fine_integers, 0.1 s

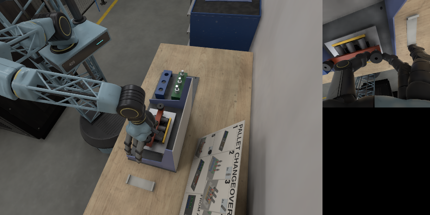R 758 -132 127, 0 0 -100, 2 -100 0, 28, tips 0 -27 175, 30 95 176, 0 25 177, -30 94 176. Camera 1067 -304 849, -41 38 -83, 79 61 -11
75787,-13230,12697,-31368,-322,-56,2845,0,-2672,17521,3034,9473,17598,0,2503,17730,-3034,9432,17606

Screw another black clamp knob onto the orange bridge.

75923,-13157,12480,-31363,-287,-87,1373,0,-454,16669,3034,9542,17598,0,-908,16251,-3034,9427,17611
